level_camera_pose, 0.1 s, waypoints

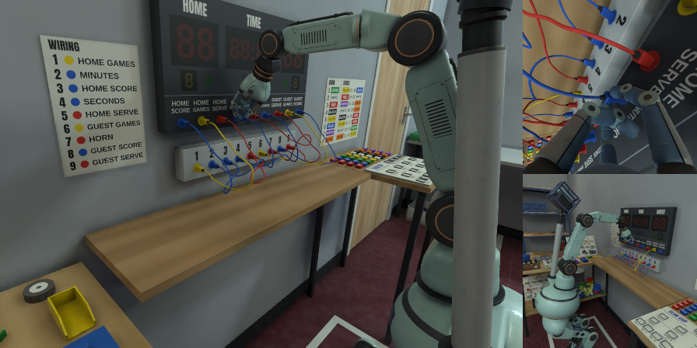R -54 128 960, -37 85 37, -60 -52 61, 20, tips 0 28 100, 12 2 144, -14 2 146. Base. Camera 1262, 1 32 95, 100 -5 0
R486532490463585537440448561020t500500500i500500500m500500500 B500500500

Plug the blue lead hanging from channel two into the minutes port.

R486532490463585538441447561021i506504499m494504499
